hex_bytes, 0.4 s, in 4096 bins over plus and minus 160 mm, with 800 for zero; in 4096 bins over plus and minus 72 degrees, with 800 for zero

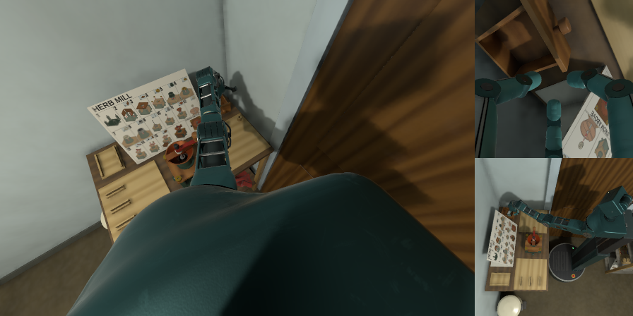R -127 613 644, -21 96 20, -51 7 -86, 36, tips 0 -26 152, 23 13 152, -22 13 152. Base. Camera 1525, 0 89 45, 100 0 0

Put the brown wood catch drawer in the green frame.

82C80989D800800800C1B800800800800800800800800800800800800
